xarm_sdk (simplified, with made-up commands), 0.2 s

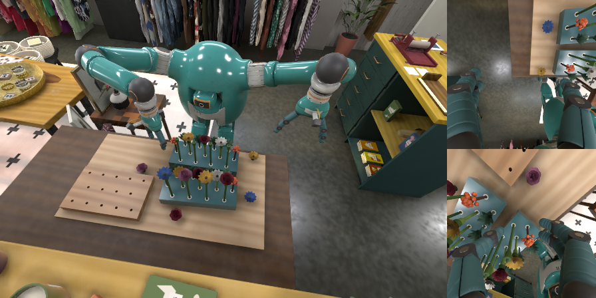R 472 -106 204, -2 0 -100, -67 -74 1, 57, tips 0 -38 145, 12 37 147, -12 37 146. L 426 395 324, 0 0 -100, 0 -100 0, 126, tips 0 75 145, 12 -74 147, -12 -74 147. Base. Camera 934 208 823, -61 -8 -79, -19 98 5
right.set_servo_cartesian([471.9, -105.6, 203.7, 179.5, 0.8, -42.2])
right.set_gripper_position(387)
right.move_thumb(0.0, -37.8, 145.2)
right.move_index(11.5, 36.8, 146.7)
right.move_middle(-11.5, 36.8, 146.4)
left.set_servo_cartesian([425.7, 395.2, 323.7, -179.9, 0.0, 0.1])
left.set_gripper_position(850)
left.move_thumb(0.0, 75.1, 145.4)
left.move_index(11.5, -74.1, 146.5)
left.move_middle(-11.5, -74.1, 146.5)
base.move(0.0, 0.0, 0.0)

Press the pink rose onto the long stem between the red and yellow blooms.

right.set_servo_cartesian([483.8, -132.6, 181.7, 179.6, 0.3, -32.7])
right.set_gripper_position(390)
right.move_thumb(0.0, -37.5, 145.2)
right.move_index(11.5, 37.1, 146.7)
right.move_middle(-11.5, 36.8, 146.5)
left.set_servo_cartesian([425.8, 394.9, 323.8, -179.8, 0.0, 0.1])
base.move(0.0, 0.1, 0.0)
